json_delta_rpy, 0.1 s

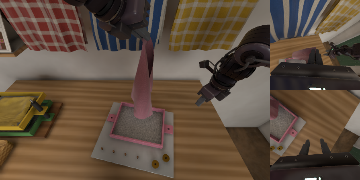R 452 -296 181, 15 1 -99, 52 -85 7, 36. L 484 -30 447, 49 -58 -66, -46 -81 37, 2. Base. Head 0 47. Camera 135 -1 594, 68 0 -73, 0 -100 0

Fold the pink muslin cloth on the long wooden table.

{"right": {"position": {"x": -2.2, "y": -1.3, "z": 0.0}, "rotation": {"roll": -0.2, "pitch": 0.4, "yaw": 1.1}}, "left": {"position": {"x": -0.5, "y": -6.4, "z": 6.5}, "rotation": {"roll": 0.8, "pitch": -3.0, "yaw": -2.0}, "grip": 0.00}}
